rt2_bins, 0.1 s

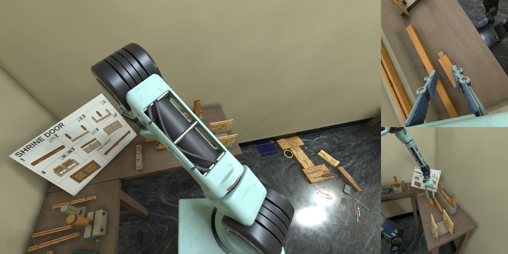R 450 254 79, 14 -33 -93, -98 9 -18, 38. Base. Camera -6 133 793, 60 -2 -80, -3 -100 0

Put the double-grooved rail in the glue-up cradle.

0 127 127 127 118 132 136 185 128 128 128
